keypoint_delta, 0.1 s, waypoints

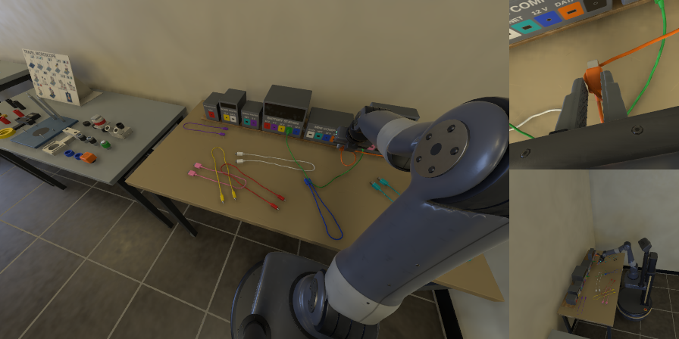R 349 473 481, 16 87 46, 95 -1 -32, 17. Base. Camera 593, 0 79 61, 100 0 0

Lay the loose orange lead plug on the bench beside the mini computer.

R506548555517499495484499505 B500500500
